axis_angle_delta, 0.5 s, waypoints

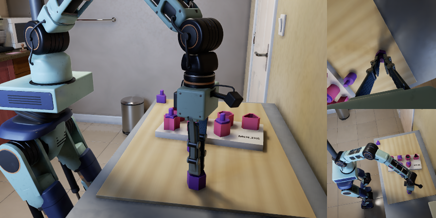R 552 -290 927, 1 0 -100, -27 -96 0, 15. Base. Camera 592 -857 1251, -19 93 -33, 98 20 -1

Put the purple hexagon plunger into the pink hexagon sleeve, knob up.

position: 0.2 1.2 4.6; rotation: 0.05 0.06 1.00 0.5; gripper: 0.0
base: 0.0 0.0 0.0
